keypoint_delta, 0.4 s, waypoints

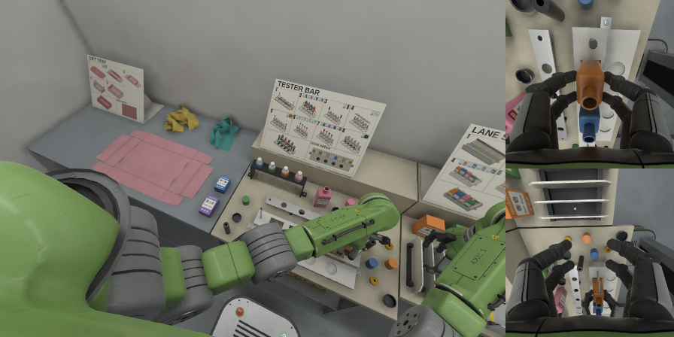R 531 656 168, 0 100 0, -41 0 -91, 51, tips 18 -34 146, 18 33 146, -18 34 146, -18 -34 146. L 311 742 237, 0 100 0, -40 0 -91, 33, tips 18 25 145, 18 -24 146, -18 -24 146, -18 25 145. Base. Camera 850, 0 80 61, 100 0 0

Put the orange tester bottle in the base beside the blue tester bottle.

R500500500502500504498500496t500500500i500502500m500501500r500499500 L500500498503501505499501497t500501500i500500500m500500500r500500500 B500500500
